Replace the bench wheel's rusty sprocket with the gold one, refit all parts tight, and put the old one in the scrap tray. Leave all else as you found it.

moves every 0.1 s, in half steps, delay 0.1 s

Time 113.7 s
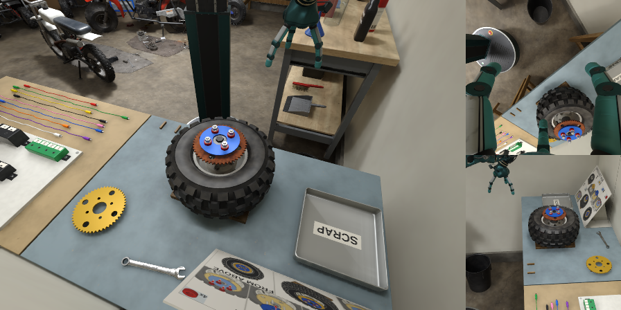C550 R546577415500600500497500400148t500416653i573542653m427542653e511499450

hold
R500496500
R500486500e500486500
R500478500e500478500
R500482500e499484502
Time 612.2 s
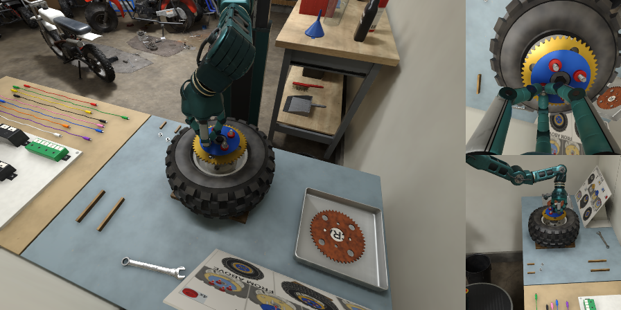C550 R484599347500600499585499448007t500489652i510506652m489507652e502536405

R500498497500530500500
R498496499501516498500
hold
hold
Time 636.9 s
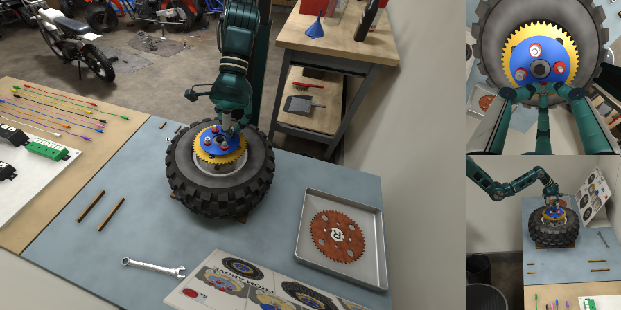C550 R499597354500600500527500596011t500487653i512507654m488507654e505556435

R500502500501558498500t500514492i482490488m520489487
R500500500500592500500
R501500498500606503500t500514493i483490489
R501500498500610503500t500516491i481489487m521488486
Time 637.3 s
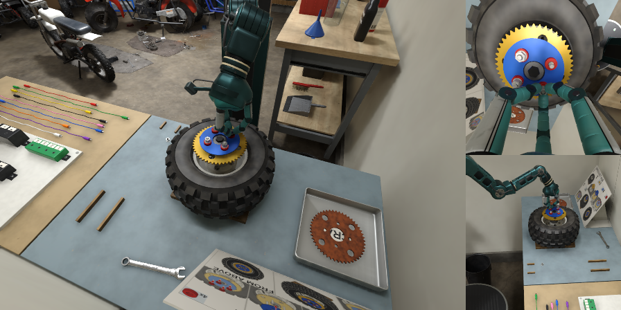C550 R499597355501600501565499576008t500488652i510506652m489506653e508554432

R501498498500610500500t500517490i478487485m523486484
R501498498500608500500t500518490i477487484m524486483
R501500498500608500500t500518489
R501498498500604500500
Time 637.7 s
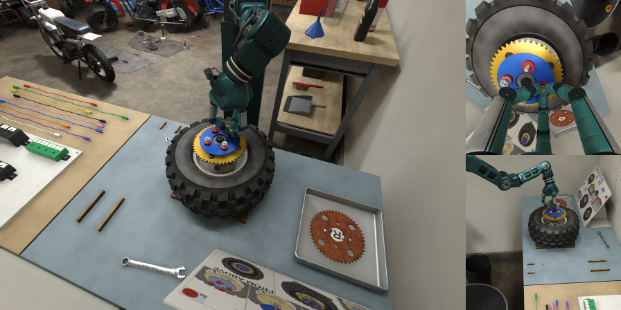C550 R499598355501600500600499504007t500488652i510506652m490506652e511543421

R498498499502580501500
R498498499502552501500
R500498500500528500500
R500498500500514497500
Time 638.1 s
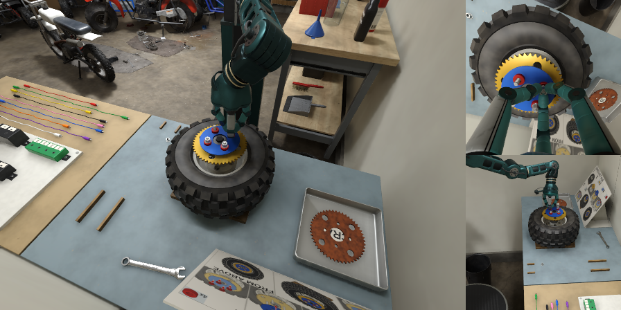C550 R499598355499600501584501446007t500488652i510506652m490506652e511528410

Rt500515492i480488486m521488486
Rt500512493i484491489m517490489
R500498500500500500500
hold
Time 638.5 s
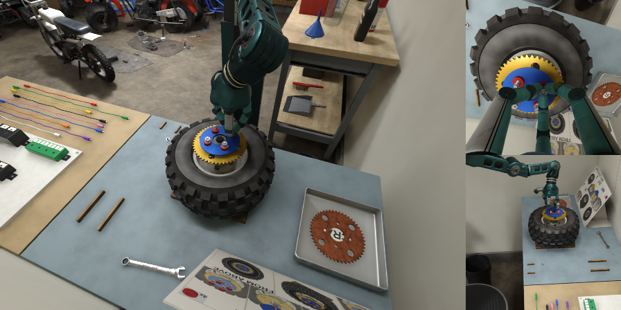C550 R499598355500600500580500441007t500488652i510506652m489506652e510526408

Rt500510495i487493492m513492492
R500498500500496500500t500503499i496497498m505497498
R500498500500490500500t500499500i501500500m499500500
R500500500500480500500t500499500
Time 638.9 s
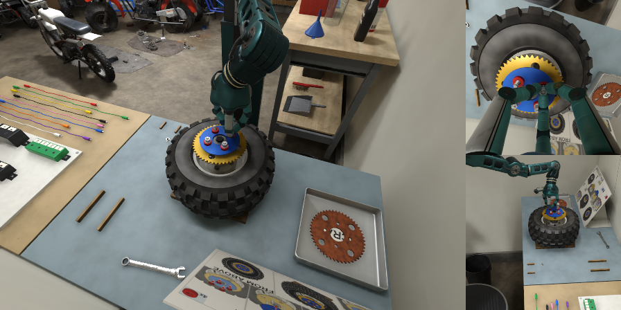C550 R499597354500600500581500441008t500487652i511506652m489506653e510526408

R500500500500464500500t500498499i501501499m499501499
R500500500500434500500t500498499i501501499m498501499
R500502500500408500500t500495500i505503500m494503500
R500502503498396499500t500495500i505503500
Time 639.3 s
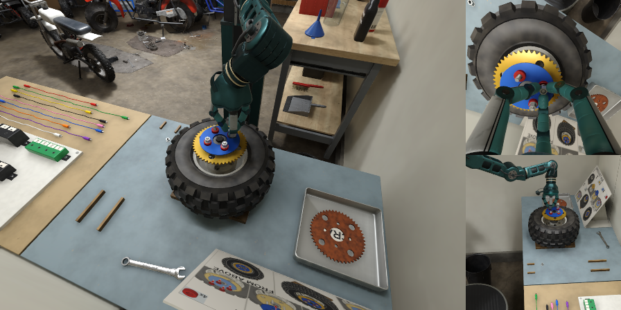C550 R499597354500600501595500469013t500485652i513507652m488507652e511535414

R500500503498392499500
R499500502500394500500t500499500
R497500500500394500500t500500501
R499500502500394500500
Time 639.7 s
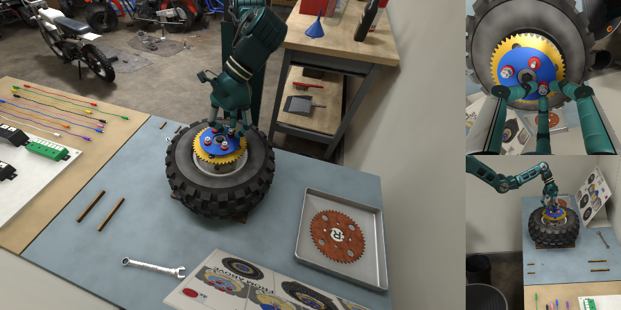C550 R500597354501600501588499547024t500480652i518510652m482510653e510550427

R499500502498398499500
R497500500498422499500
R500500500498450499500
R500500500500472500500
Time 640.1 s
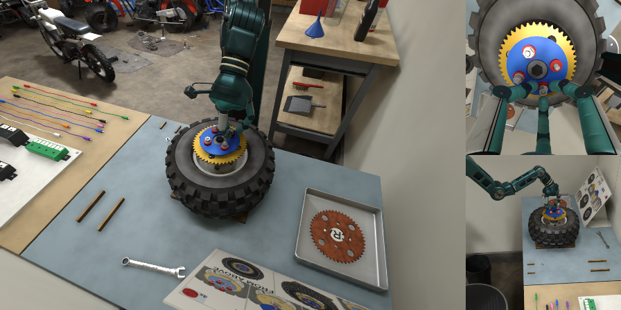C550 R499597354500600501535499594024t500480653i518510652m482510653e506556435

R500502500500486500500
hold
hold
hold
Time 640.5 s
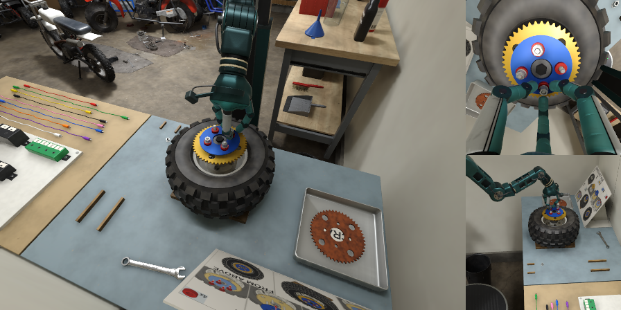C550 R499597354500600500522500598024t500480653i518510652m482510653e505556435

R499500502500502500500t500505500i496498500m505497500
R499500502500504500500
R500500500500504500500t500506500i496498500m505497500
R500500500500504500500t500505500i496498500m505497500
R500498500500506500500t500505500i496498500m505497500
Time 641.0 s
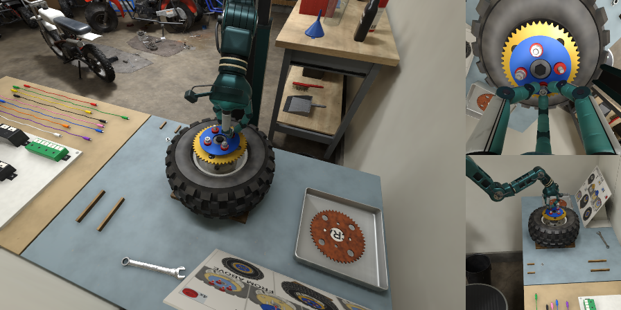C550 R499598354500600500524500597015t500485653i515508652m487508653e505556435

R500498500500506500500t500500499i496498500m501500499
R500500500500512500500t500500499i498499500
R500500500500526500500t500510496i491495495m512493494
R500500500500558500500t500516493i485491490m519489489
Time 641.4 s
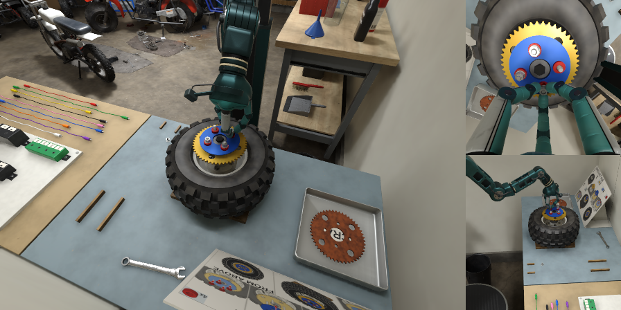C550 R499597354500600500530500596012t500486653i512507653m487507653e505556435

R500500500500592500500t500516492i484491489m520488488
R500500500502606501500t500516491i483490489m520488487
R502500501502608501500t500518490i482489487m522487485
R500498500502610501500t500519489i479488485m524486483
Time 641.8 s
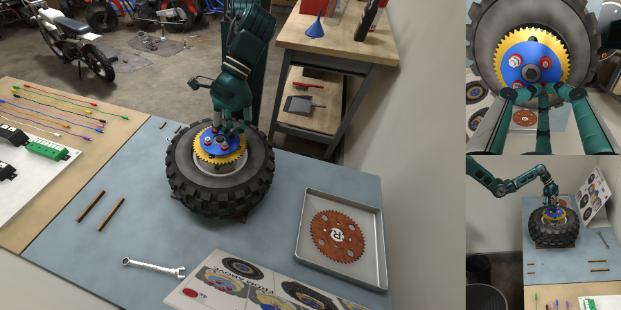C550 R499598354501600500579499562008t500488653i510506652m489506653e509552430

R500498500502610501500t500520489m525485483
R501498498499608502500i479488485
R501498498499604502500
R500498500502580501500
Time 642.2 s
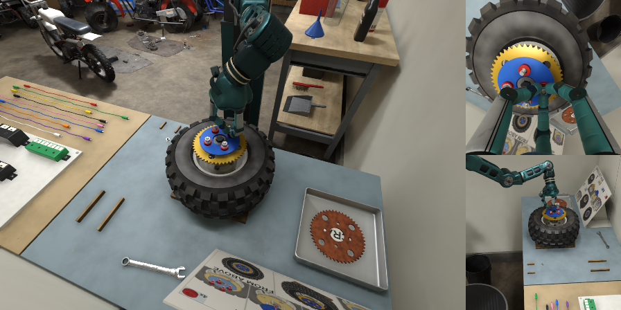C550 R499598354500600500599500483007t500489652i510506651m490506653e511539417

R500498500503550500500
R500498500501528498500t500517490i481489487m522487485
R500498500498514499500t500514493i485491491m518489489
hold
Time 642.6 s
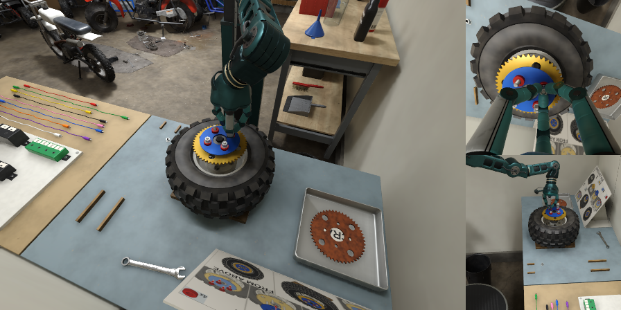C550 R499598354500600501582501442007t500489653i510506652m490506653e510526409

hold
Rt500515492i484491490m518489488
hold
Rt500511495i488493493m514491492
R500500500500496500500t500504498i496497498m505497498
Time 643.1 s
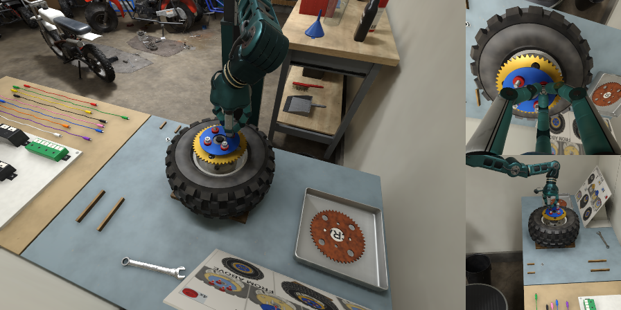C550 R499598354500600500581500441008t500488653i511506652m490506653e510526409

R500500500500492500500t500499500i501500500m499500500
R500500500500480500500t500499500m499501500
R500500500500464500500t500498500i501501500m498501500
R500502500500434500500t500498499i502501499
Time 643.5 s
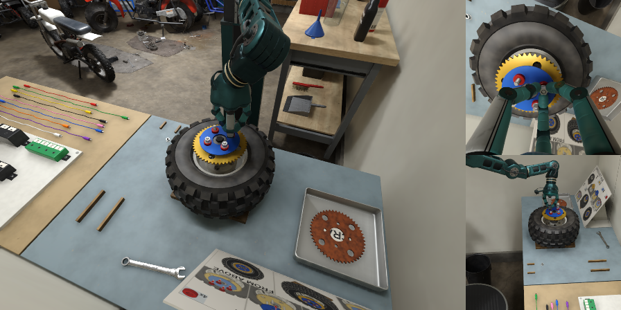C550 R499597354500600500587500451012t500486653i513507653m488507653e510529410

R500502500500406500500t500494499i505503499m495503499
R502500501500396500500t500494499i507504499m495503499
R500500503500394500500t500496500i505503501
R499500502500394500500i501501501
